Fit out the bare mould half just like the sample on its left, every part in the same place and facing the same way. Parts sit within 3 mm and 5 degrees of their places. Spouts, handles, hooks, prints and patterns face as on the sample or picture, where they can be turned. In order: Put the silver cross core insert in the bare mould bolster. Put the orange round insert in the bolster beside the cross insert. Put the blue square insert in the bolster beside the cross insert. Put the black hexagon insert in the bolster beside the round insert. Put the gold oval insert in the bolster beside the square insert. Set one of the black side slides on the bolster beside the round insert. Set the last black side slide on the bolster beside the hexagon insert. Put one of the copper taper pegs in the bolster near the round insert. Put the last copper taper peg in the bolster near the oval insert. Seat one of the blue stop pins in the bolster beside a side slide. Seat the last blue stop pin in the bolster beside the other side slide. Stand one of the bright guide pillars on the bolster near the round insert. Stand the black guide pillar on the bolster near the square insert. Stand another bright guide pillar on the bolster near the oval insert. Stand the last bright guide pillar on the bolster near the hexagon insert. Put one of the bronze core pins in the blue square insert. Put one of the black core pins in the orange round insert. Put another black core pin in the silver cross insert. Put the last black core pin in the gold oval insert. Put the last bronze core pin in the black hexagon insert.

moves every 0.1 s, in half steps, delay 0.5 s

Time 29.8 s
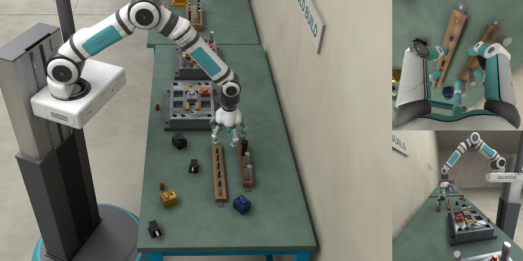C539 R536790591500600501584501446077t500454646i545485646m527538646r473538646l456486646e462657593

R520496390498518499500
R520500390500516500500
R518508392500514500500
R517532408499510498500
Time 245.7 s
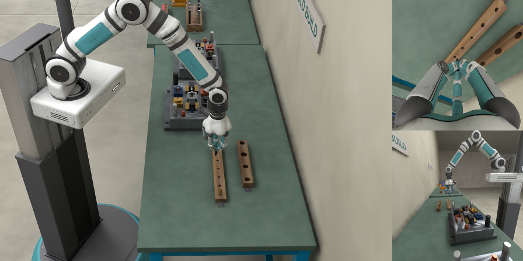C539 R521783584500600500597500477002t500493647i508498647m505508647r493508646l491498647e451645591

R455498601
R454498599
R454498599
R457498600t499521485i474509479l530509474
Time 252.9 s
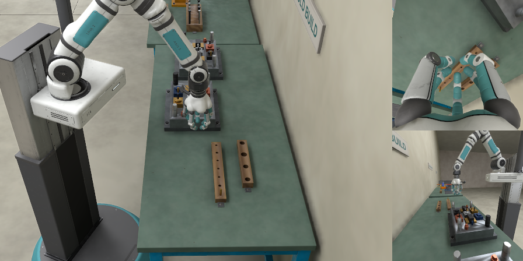C539 R508783603501600502597499478027t500478646i520493647m513517647r487517646l480493646e445639598

R533498399
R531500399
R530510404
R531526406
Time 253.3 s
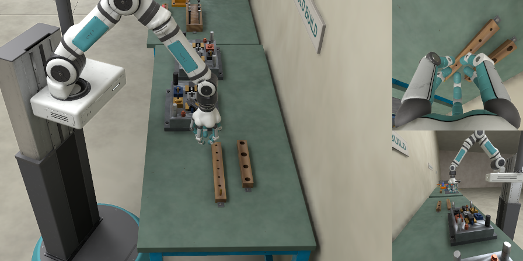C539 R516783581501600501597500478027t500478646i520493647m513517647r487517646l480493646e449643588

R525546422498500501500
R517566443
R509570468
R502556487
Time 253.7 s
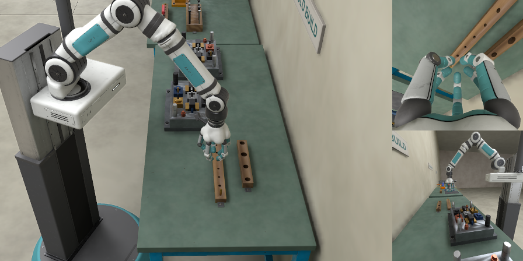C539 R523784559500600501597500478027t500478646i520493647m513517647r487517646l480493646e453649578

R499532496
R496512499
hold
hold
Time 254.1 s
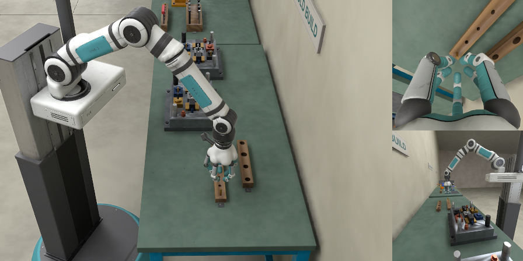C539 R528797546499600500597501478027t500478646i520493647m513517647r487517646l480493646e460661570

R498498501
hold
hold
hold
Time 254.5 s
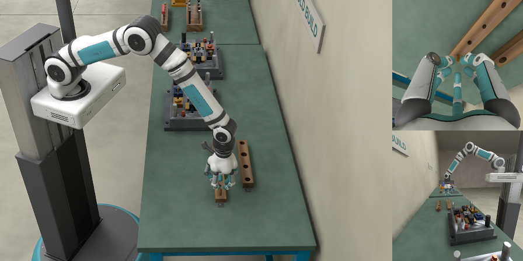C539 R528801546500600500597500478027t500478646i520493647m513517647r487517646l480493646e462664569

R496498501
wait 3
R498512499t500503500i497501500m498498500r502498500l502501500
R498528499t500504500i495502500m497496500r503497500l504501500
R498532499t500504500i495502500m497496500
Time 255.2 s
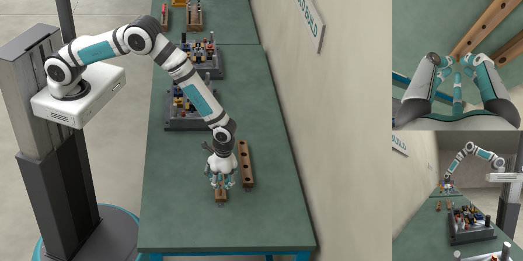C539 R528801546500600500597500478027t500478646i520493647m513517647r487517646l480493646e462664569

R499528498t500504500i495502500m497496500r503497500l504501500
R498520499t500504500i495502500m497496500r502496500l504502500
R496514499t500504500i494502499m497496499r502496500l504502500
Rt500504500i494502499m496496499r503496500l504502500
R498500501t500504500i495502500m497496500r503496500l505501500
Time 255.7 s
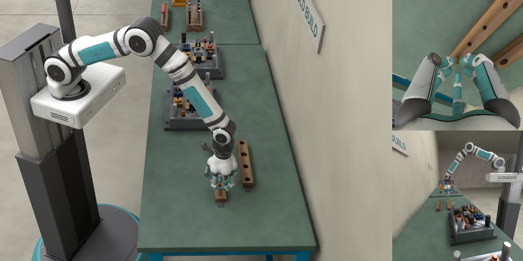C539 R527805546500600500597500478021t500481646i517494647m511515647r489515646l482494646e463667569

Rt500504500i495502500r503496500l505501500
Rt500505500i493502502m497495500r504495500l505502500
Rt500506500i495501501m496494502r501499500l501500500
R498500499t500504497i490503492m495494495r505494495l508503495
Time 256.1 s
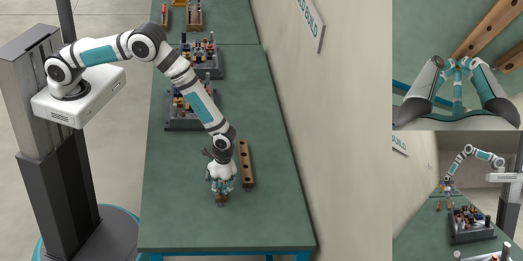C539 R528810546500600500597500478011t500486646i512496647m508511646r491511647l486496647e465670568

Rt500512491i478507482m488483484r512484486l519506487
Rt500517487i471509475m483477475r517477479l527508480
Rt500514491i477508482m486482482r513482485l521507485
Ri476508482m486482483r513482485l521507485
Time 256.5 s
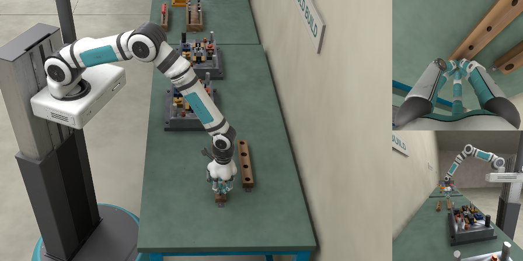C539 R528809546500600500597500478005t500490648i510497651m506508648r493509648l489496648e465669568

Rm486481483r513481485
Rt500514491i475508481m485481482r514481484l522507484
R498490499i475508480l523507484
R498478499t500515490i474509479m484480481r514480483l523507483
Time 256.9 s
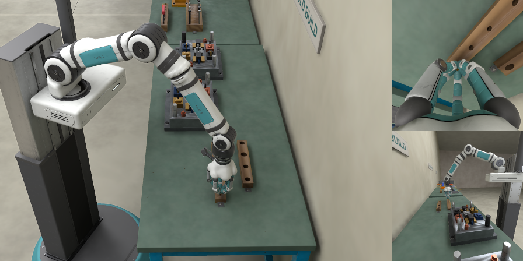C539 R528810546500600500597500478002t500491646i508498648m505507647r494508646l491497646e465670568

R496460499m484480480r515479482l524507483
R496436501i473509478m483479480l524508482
R498416507t500516490m483479479r515479481
R497404518t500516489i472509477m483478479r516478481l525508481
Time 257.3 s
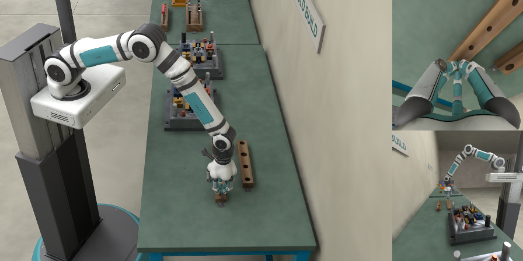C539 R528809546500600500597500478002t500491646i508498648m505507647r494508646l491497646e465669568

R495404533m483478478r516478480
R492410550t500517488i470510475m482477476r517477479l527508479
R489428570t500518488i470510474m481476476r517476478
R488450587
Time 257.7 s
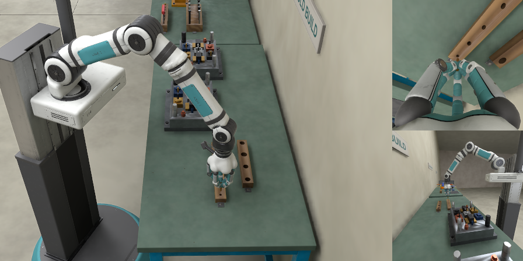C539 R528797547500600500597500478002t500491646i508498648m505507647r494508646l491497646e460661570

R488472600l527509478
R487488604
R487496604
R487498604
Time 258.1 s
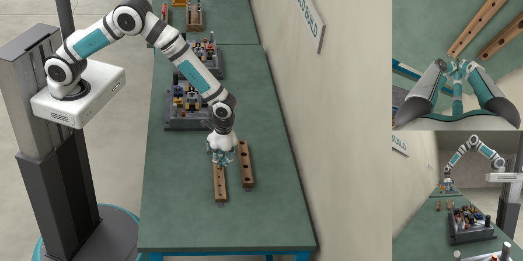C539 R527778558500600500597500478002t500492645i508498647m505507647r494508646l491497646e452648578

R485498605
R485498605
R485498606
R487498606
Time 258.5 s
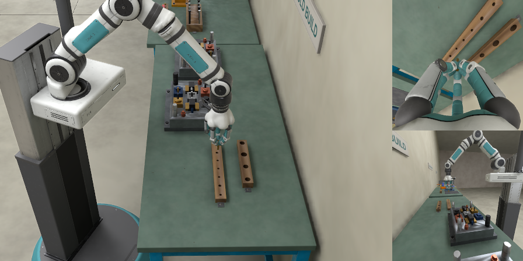C539 R524775580500600499597500478002t500492645i507498647m505507647r494508646l491497646e449643588

R487498604
R485498605
R485498606
R487498606
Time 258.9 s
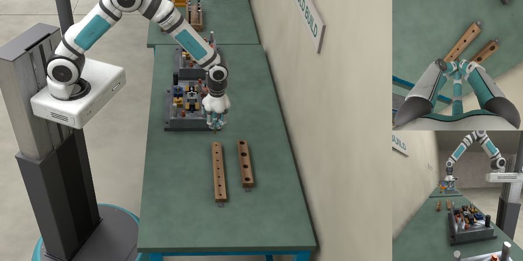C539 R522775603500600499597500478002t500492645i507498647m505507647r494508646l491497646e448641599

R487498604
R485498605
R485498605
R485498605
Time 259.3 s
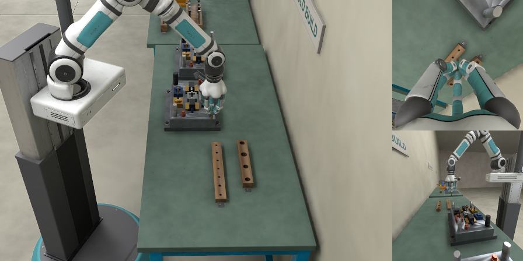C539 R519775627500600499597500478002t500492645i507498647m505507647r494508646l491497646e447642609

R487508598
R488530587t500517488m481476474l527509479
R491542561
R494542529
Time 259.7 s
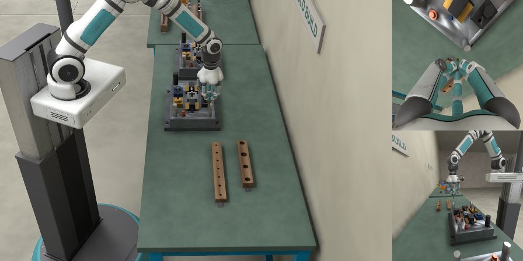C539 R517775650500600499597500478002t500492645i507498647m505507647r494508646l491497646e446644620

R498530507
hold
hold
hold
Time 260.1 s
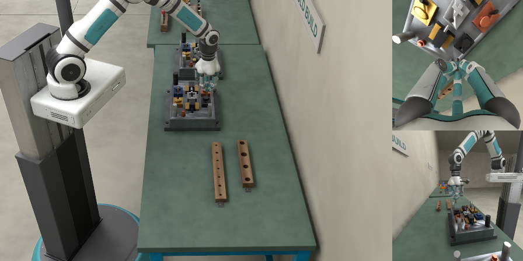C539 R515781669500600499597500478002t500492645i507498647m505507647r494508646l491497646e448651630

Rt500517489i469510473m481476475
R498500499
R498504499499500502500
R496510501495500504500
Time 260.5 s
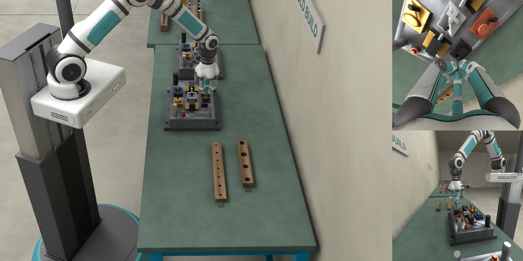C539 R515785670500600500597500478002t500492645i507498647m505507647r494508646l491497646e449653631

R498514501
R498514501
R498512499500500500500
R498510499
R498510499
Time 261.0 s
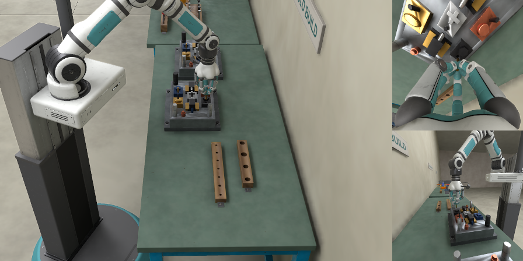C539 R515786670498600498597501478002t500492646i507498647m505507647r494508646l491497646e450655632

R498508499
R496504499
hold
hold
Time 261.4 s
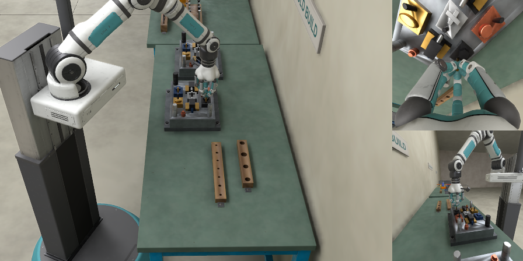C539 R515789670498600498597502478002t500492646i507498647m505507647r494508646l491497646e452657633

hold
R497508497
R495518497
R496524499
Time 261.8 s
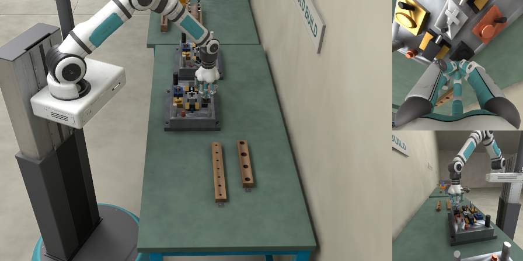C539 R515791670498600498597501478002t500491646i507498647m505507647r494508646l491497646e452658633

R496524499
hold
R493510498
hold
hold
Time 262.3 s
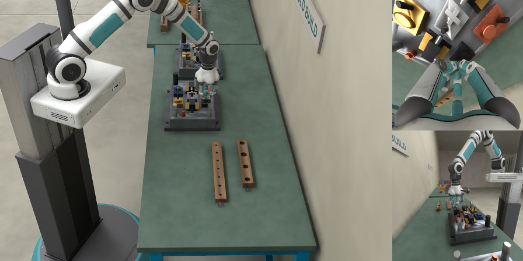C539 R515793670498600498597501478002t500491646i507498647m505507647r494508646l491497646e453660633

R496504499t500509495i483506488m490486489r509487491l514505491
R498500499t500501500i499500500m500499500r500499500l501500500
R498500499t500499500i501500500m500501500r500501500l499500500
R498500499
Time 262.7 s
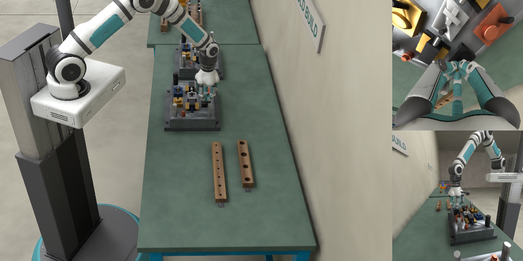C539 R515795670498600498597501478002t500492646i507498647m504507646r494508646l491497646e453660634

Rt500499499i501500499m500500499r500500499l500500499
R498496499m500500499r500500499l500500499
R498480499t500495500i505498500m503503499r498503499l496499499
R495460497t500491500i512496499m506508499r495507499l492497499
R487434485t500488501i513495500m508510500r494509500l490496500
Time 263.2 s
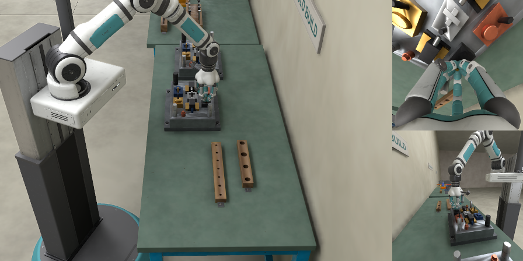C539 R515794670498600497597502478006t500490646i509498647m506509647r493510647l488497647e453660634

R476418469t500488501i513496500m508510501r493510501l489496501
R461428445t500488501i511496501m507509501r493509501l489496501
R446452424502500499500t500491500i509497500m506507500r495507500l492497500
R439474412t500495500
R434488411501500498500
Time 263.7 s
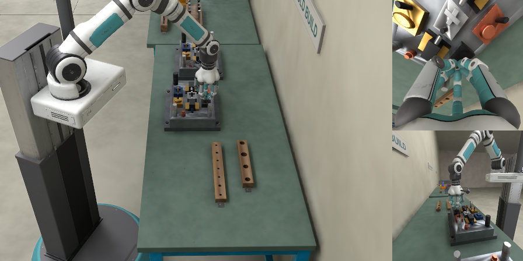C539 R514789669498600498597501478018t500483646i515495646m509514646r490514646l483495646e450655631

R437496412501500498500
R440498417
R454498434500500500500
R468498455
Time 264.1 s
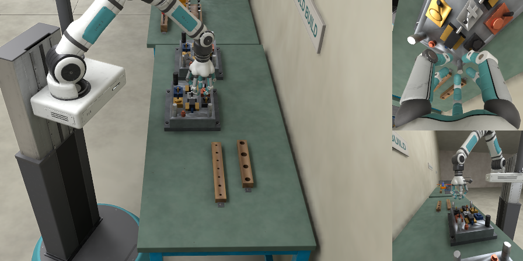C539 R506776656499600499597501478044t500469647i528491647m517524646r482524646l472491646e441640621

R483498478
hold
R498498499
hold
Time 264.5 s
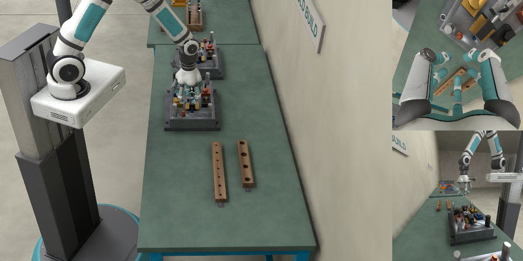C539 R493775638500600500598500478047t500468647i530490647m519525646r482525646l471490646e433633613

hold
hold
hold
R497498497
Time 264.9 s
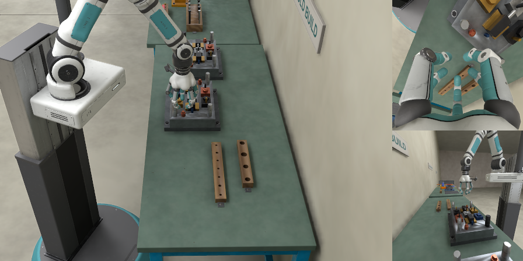C539 R490775634500600500598500478047t500468647i530490647m519525646r482525646l471490646e432632612

hold
hold
hold
hold
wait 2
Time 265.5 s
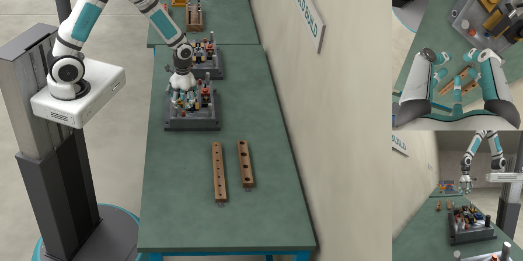C539 R490775634500600500597500478047t500468647i530490647m519525646r482525646l471490646e432632611

hold
hold
hold
hold
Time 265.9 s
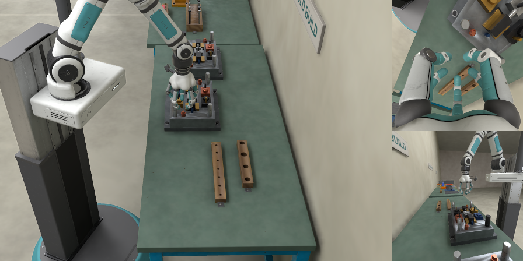C539 R490775634500600500597500478047t500468647i530490647m519525646r482525646l471490646e432632611

hold
hold
hold
hold
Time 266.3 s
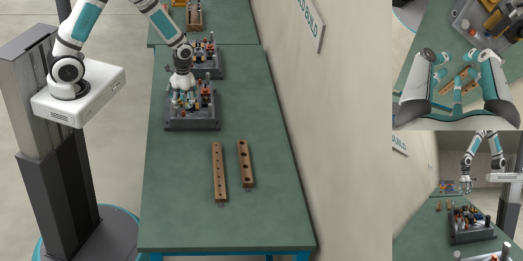C539 R490775634500600500597500478047t500468647i530490647m519525646r482525646l471490646e432632611

done
